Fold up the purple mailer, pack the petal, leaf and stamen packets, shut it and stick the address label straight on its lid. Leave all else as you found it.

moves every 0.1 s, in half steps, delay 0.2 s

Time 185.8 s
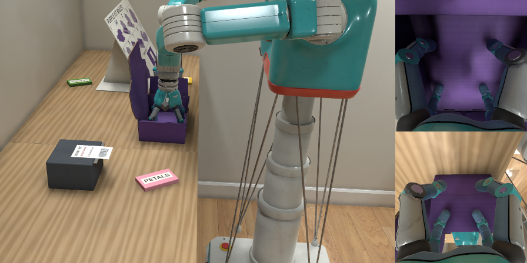C526 R482630603499594466568475431059t500463623i536500623m500536623r464500623e511564685 L486651565500600500428500431094t500555623i554500623m500447623r446500623e497560504

R498534466504500499500m500502501
R500540474520500500500r497500501 Lm500498501
R500542487543500499500m500501500r496500501
R500530497543500499500m500499500r496500501
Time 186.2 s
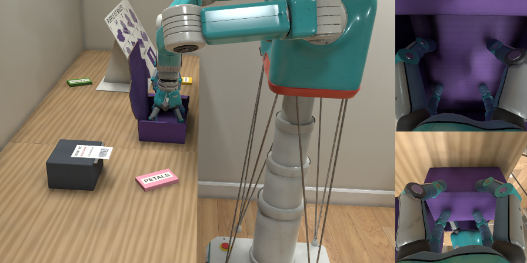C526 R482637595499596472568480429060t500463623i536500623m500537624r466500623e508568675 L486651565500600500428500431094t500555623i554500623m500447623r446500623e497560504

R498514501523500500500
hold
hold
Lm500497500
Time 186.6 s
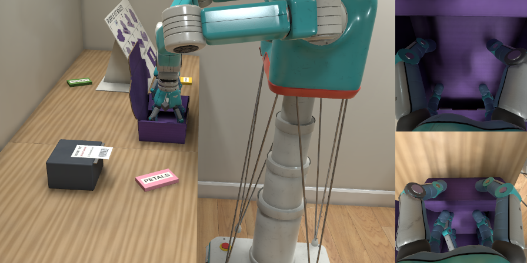C526 R482641595500600491568493427060t500463623i536500623m500537623r463500623e505566665 L486651565500600501428501431094t500555623i554500623m500447624r446500623e497560504

R498502504t500505500i495500500m500494500r505500500 Li493500502
R499506506501500502500
R499512508t500505500 Lm500497499
R497512510501500502500t500505500i495500500m500493499r506500500
R497512510502500503500t500505500i495500500m500499499r501500500
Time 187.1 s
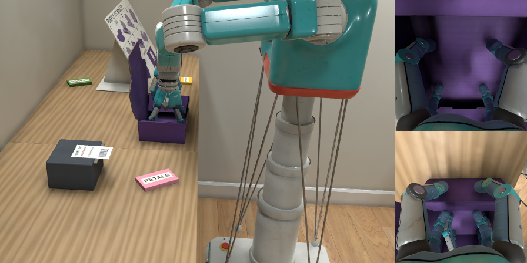C526 R482642595499600491568494427054t500468623i533500623m500535624r465500623e505567665 L486651565500600501428501431095t500555623i554500623m500447624r446500623e497560504

R497512510t500505500 Lm500499500
R499512508501500502500t500505500i495500500 Lm500501500
R499512508501500502500t500505500i495500500 Lm500502500
R499510508502500503500t500505500 Lr500500501
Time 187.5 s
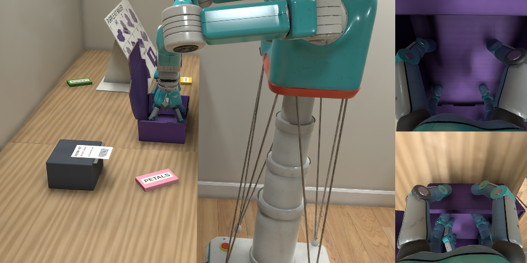C526 R482644597497600492568496427047t500474623i528500623m500534623r466500623e505568666 L486651565500600500428500431097t500554623i554500623m500444623r446500623e497560504

R499510508t500505500i495500500m500500501
R498508507497500502500t500505500i495500500m500500501
R498504507487502503500t500505500i495500500m500500501
R499500506480500500500t500505500i495500500m500499500
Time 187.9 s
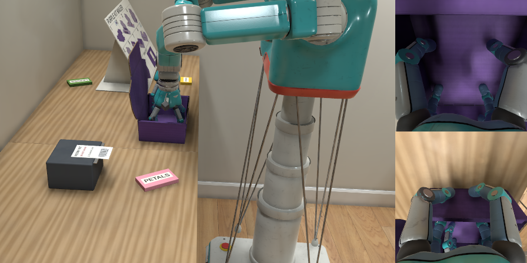C526 R481646598495600493568498427042t500480623i523500623m500535623r466500623e506569666 L486651565500600500428500431096t500554623i554500623m500445623r446500623e497560504

R499498506480500500500t500505500i495500500
R500496503480500500500t500505500i495500500m500499499 Lr499500500
R500496503480500500500t500505500i495500500
R500496503484500500500t500500499i495500500
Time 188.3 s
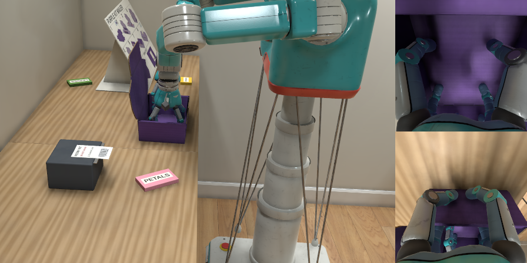C526 R481647598494598480568489428037t500486623i517500623m500536624r465500624e508571674 L486651565500600500428500431095t500554623i554500623m500445623r446500623e497560504

Ri495500500
R499498498506500501500t500503499i498500499m500498500r503500499 Li493500502
R500498497520500500500t500512495i487500492m500485496r516500495
R499500496530500499500t500519490i475500483m500473490r528500489
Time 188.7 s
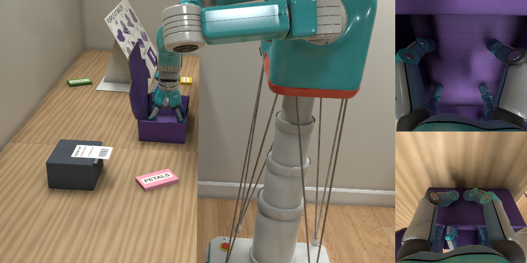C526 R481646599494596472568483429037t500486623i514500624m500536623r464500624e509572677 L486651565500600500428500431096t500555623i554500623m500445623r446500623e497560504

R499502496534500498500i478500485m500475491r526500490e478478433
R499502496527502499500t500517489i476500483m500475490r526500489
R499504498514502499500t500519487i474500481m500472488r529500488
Rt500521485i471500478m500469486r532500485
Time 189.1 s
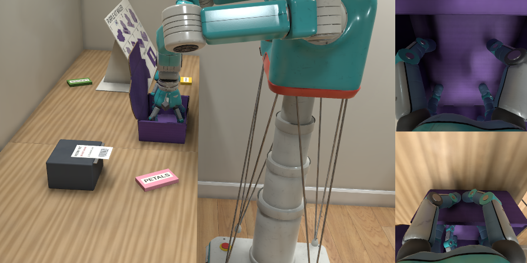C526 R481646598495600492568498427029t500490622i511500622m500532622r469500622e505568665 L486651565500600500428500431096t500555623i554500623m500445623r446500623e497560504

R500502500503500500500m500472487r530500486
Rt500518487i475500480m500479490r523500489
Rt500518488i475500481m500484493 Lr499500500
L500504497t500505500i499500502m500495500r493500499
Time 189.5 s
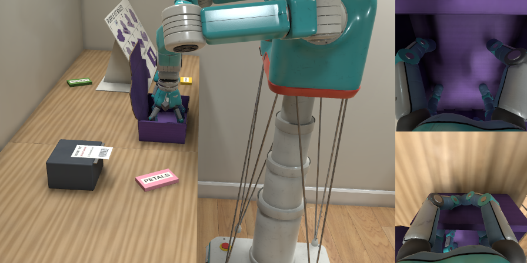C526 R481647599495600497568501426011t500494620i506500620m500519618r480500619e505568664 L486651565500600500428500431096t500555623i554500623m500445623r446500623e497560504

L499484496505502503500i500500502r492500499
L499454496504504505500i502500502r495500500
Rt500516489i478500484m501487495r515499493 L500420497502502503500i504500499r499500500
Rt500514490i481500486m501491496r512498495 L508402501501506502500i504500499
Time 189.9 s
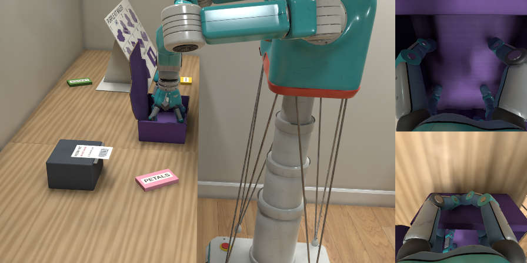C526 R481647598495600497568501427011t500495621i506500620m500519619r481500619e505568664 L486649564499600501427500432103t500559623i554500625m500442623r440500623e497557502

Rt500514491i483500489m501493498r509498497 L521396504503518500500i504500498
Ri483500488m501493497r509498496 L548418506506542501500
Rm501493497r510498496 L584460510507572502500
Rt500514490m501493497r510497496 L604492522508588501500
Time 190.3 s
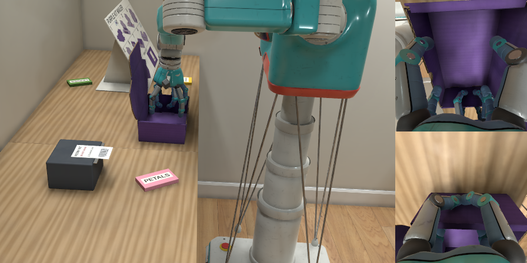C526 R481647598495600497568501427012t500494621i506500620m500520620r480500620e505568664 L489628565498600503420500440105t500559623i558500624m500441623r440500623e498545497

Rm501493497r510497496 L605502540508586504500e493500533
Rt500515490m501493497r510497496 L585506563507562502500
Rm502493497r510496496 L559508588503530500500
Rm502493497r510496495 L531508595
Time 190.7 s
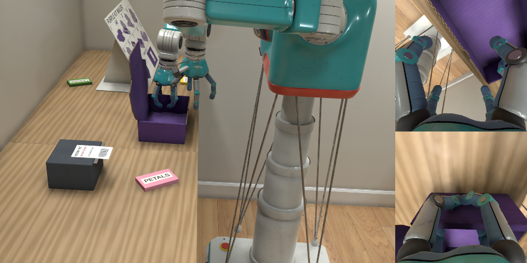C526 R481647598495600497568501426012t500495621i506500620m500520620r480500620e505568664 L510627571500600510400500496105t500559623i560500623m500441623r440500623e497545504

Rm502493497r510496496 L511510588500500500500
Rt501515489m502493497r510496496 L496512569
Rm502493497r509496496 L486516547
Rm502493497r510495496 L485514527
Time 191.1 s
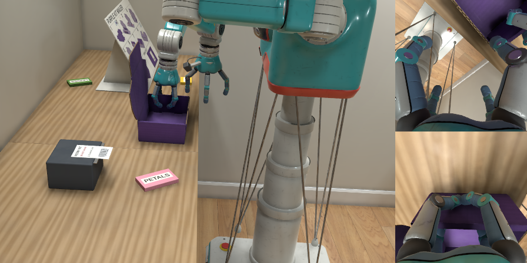C526 R481647598495600497568501427012t500495621i506500620m500520620r480500620e505568664 L516629590501600510400500504105t500559623i560500623m500441623r440500623e497550522

Rt501515489m502493497r510495496 L493506511
Rt501516488i482500487m502491497r511495495 L498500501501500502500
Rt501515489i483500488m502493498r509495496
Rt501516489m503493498r509494496
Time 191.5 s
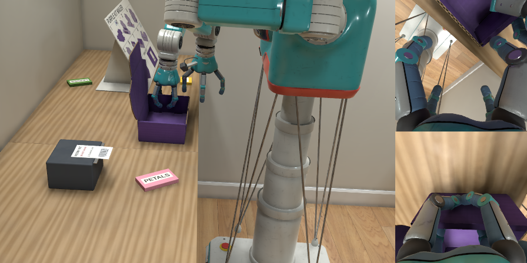C526 R481647598495600497568501427012t500495621i506500620m500520620r480500620e505568664 L513632595501599510400500504105t500559623i560500623m500441623r440500623e497552525

Rt501516488m503493497r509494496 L500500497
Rt501516488m503493497r509494496 L499508493
Rt501516488m503493497r509494496 L498514491
Rt501516488m503494498r509494496 L499514496
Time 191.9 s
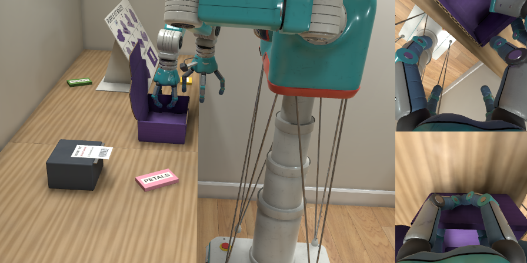C526 R481647598495600497568501427012t500495621i506500620m500520620r480500620e505568664 L513632595500599510400500504105t500559623i560500623m500441623r440500623e497552524

Rt501517487i482500487m503492497r511493495 L500510500
Rt501516488i483500488m503494498r509493496 L503504500
Rt501516487m503494498r509493496
Rt501517487m503494498r509493496
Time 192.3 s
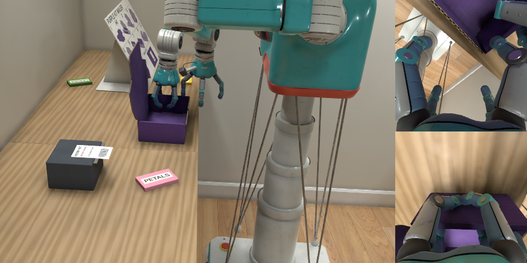C526 R481647598495600497568501427012t500495621i506500620m500520620r480500620e505568664 L512635594500599510400500504105t500559623i560500623m500441623r440500623e497554524

Rt501517487m503494498r508493496
Rm503494498r508493496
Rt501516487m503494498r508493496
R502500499t500511493m503494497r510494495 L502504499
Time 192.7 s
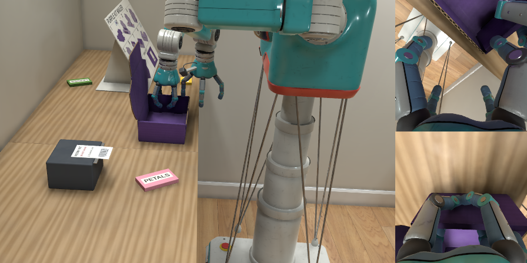C526 R481647598495600497568501427012t500495620i506500620m500520620r480500620e505568664 L513635594500599510400499504106t500560623i560500623m500441623r440500623e497554524

R502504499m503494497r510494495 L503510498
R502508499m503494498r510494496 L504518499
R502512499t500514491i480500486m502491496r513494494 L505524496e501510504
R502516499t500516489i478500483m502488495r516495492 L503528495t500498501
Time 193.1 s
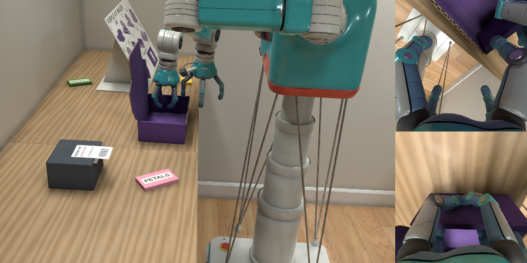C526 R481647598495600497568501426012t500495621i506500620m500520619r480500620e505568664 L513636594499599511400498504106t500561623i560500623m500441623r440500623e497554524

R502520499t500518488i476500481m502485493r519495490 L502532496t500496501
R502520499t500518486m503485493r519494490 L502532496t500495502
Rt500517488m500481490r521500489 L501532494t500493502
Lt500491503
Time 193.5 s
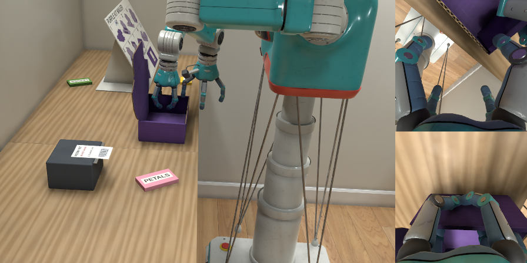C526 R481648598494600497568502426011t500495620i506500620m500520619r480500619e505569664 L514637594494599512400494503110t500564621i560500623m500441623r440500623e497554526

Lt500490503
Lt500489504
Lt500488504
Lt500487504
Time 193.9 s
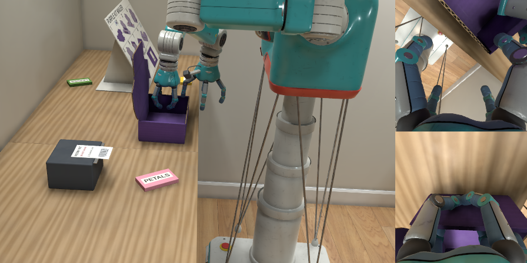C526 R481648598494600496568502426011t500495620i506500620m500520619r480500619e505569664 L514638594493599512400492503110t500565621i560500623m500441623r440500623e497554526

Lt500486504
Lt500485504
R502514499t500509494i487500491m500490495r511500495
R502504499t500501500i499500500m500499500r501500500 Lt500484503
R502500499t500499500i501500500m500501500r499500500 L501532494t500484503
R502500499t500498500i503500500m500503500r497500500 L502534493t500483503
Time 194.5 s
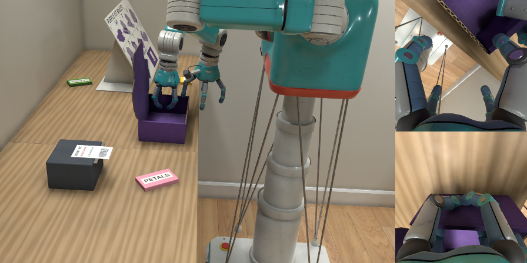C526 R481648598494600496568501426011t500495620i506500620m500519619r480500620e505568664 L513638594492599512400491503109t500563623i560500623m500441623r440500623e497554526

Rt500497499i503500499m500504500r497500500 L504536492
Rt500490500i510500500m500507501r494500501 Lt500483502
Rt500486501i513500502m500508503r493500502 L504536492t500482502
Rt500488502i511500503m500505503
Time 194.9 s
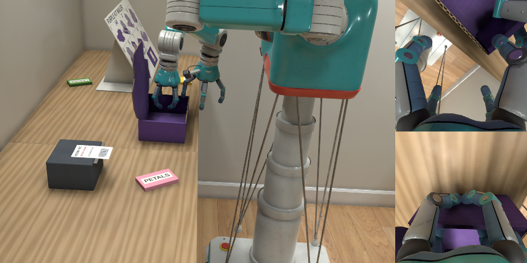C526 R482648598495600497568501426019t500491621i510500620m500523619r477500620e505568664 L513638594491599513401491503108t500562623i560500623m500441623r440500623e497554526

Rm500501502r499500502 L505536493t500482502
Rt500498501m500498501r502500501
Rm500495501r505500501 Lt500481502
Rm500494501r506500501
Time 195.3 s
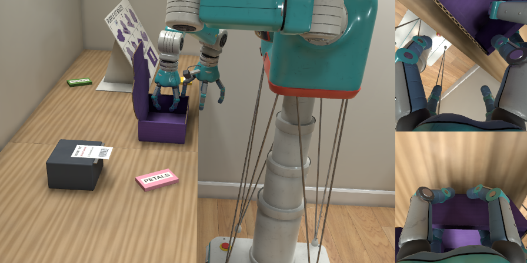C526 R482648598495600497568501426037t500477623i522500623m500528622r472500622e505568664 L513638594491599513401490503107t500561623i560500623m500441623r440500623e497554526

hold
R494500502
R492500503m500499500r501500500 Lt500481502
hold
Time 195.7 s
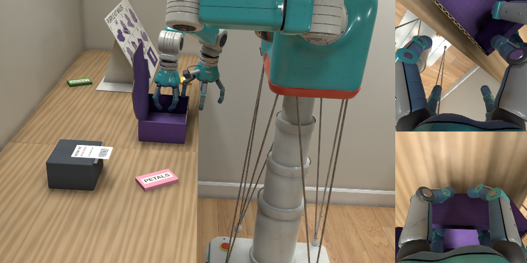C526 R481648598495600497568501426032t500477623i522500623m500523623r477500623e505568664 L513638594490599513401490503106t500561623i560500623m500441623r440500623e497554526

R498500501 Lt500480502
hold
L508534494
L506522495
L505506496t500480503
L505490496
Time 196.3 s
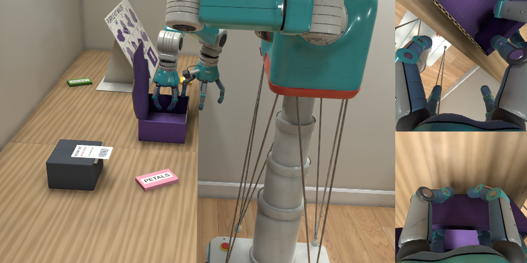C526 R481648598495600497568501426032t500477623i522500623m500522623r478500623e505569664 L513638594491599513401490503106t500560623i560500623m500441623r440500623e497553526

L509476498
L512468496
L509464495t500508499
L508476497t500516498
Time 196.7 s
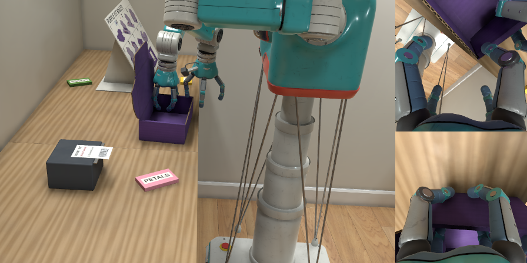C526 R481648598495600497568501426032t500477623i522500623m500522623r478500623e505568664 L513634594498599511400497504088t500542626i560500623m500441623r440500623e497551524

Lt500516497
hold
Lt500504499
L502498496t500499500i498500500m500502500r502500500
